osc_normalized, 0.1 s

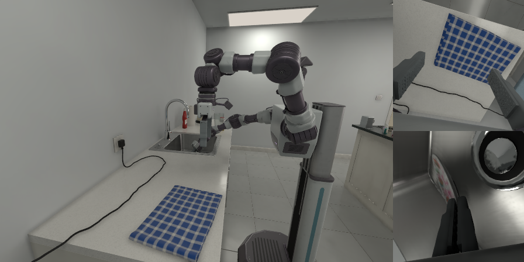R 714 -292 791, 49 58 -65, -41 -50 -76, 2. L 466 404 1188, 0 0 -100, 0 100 0, 104. Camera 367 1038 1387, 20 -94 -26, -98 -21 1

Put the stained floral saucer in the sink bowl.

[0.000, 0.000, -0.012, 0.000, 0.000, 0.000, 1.00, 0.000, 0.000, 0.000, 0.000, 0.000, 0.000, -1.00]
